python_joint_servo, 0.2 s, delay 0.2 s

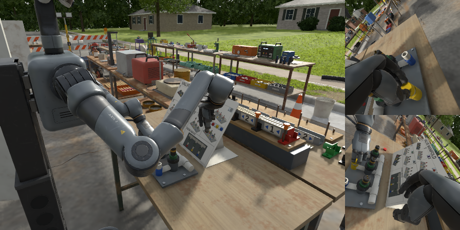R joints 17 55 1 111 87 -89 -35, 524 -299 277, 0 0 -100, 42 91 0, 37, tips 16 20 123, 26 74 124, 6 74 125, -13 40 66. L joints 36 45 -76 125 33 -50 17, 371 -46 92, 0 0 -100, -31 95 0, 14, tips 17 -31 123, 25 -61 124, 6 -61 124, -13 -40 66. Torso joints 768. Base. Camera -14 -903 665, 49 78 -39, 85 -53 0
right.servo_j([0.295, 0.959, 0.022, 1.937, 1.510, -1.547, -0.616])
right.gripper.move(0.037)
right.move_thumb(0.016, 0.020, 0.123)
right.move_index(0.026, 0.074, 0.124)
right.move_middle(0.006, 0.074, 0.125)
right.move_ring(-0.013, 0.040, 0.066)
left.servo_j([0.623, 0.784, -1.330, 2.177, 0.579, -0.874, 0.303])
left.gripper.move(0.014)
left.move_thumb(0.017, -0.031, 0.123)
left.move_index(0.025, -0.061, 0.124)
left.move_middle(0.006, -0.061, 0.124)
left.move_ring(-0.013, -0.040, 0.066)
torso.move(0.768)
base.move(0.000, 0.000, 0.000)

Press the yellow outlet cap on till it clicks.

right.servo_j([0.299, 0.958, 0.019, 1.930, 1.510, -1.548, -0.618])
right.gripper.move(0.038)
right.move_index(0.026, 0.074, 0.125)
right.move_ring(-0.013, 0.041, 0.066)
left.servo_j([0.615, 0.774, -1.338, 2.149, 0.571, -0.855, 0.294])
left.gripper.move(0.011)
left.move_index(0.025, -0.062, 0.124)
left.move_middle(0.006, -0.055, 0.125)
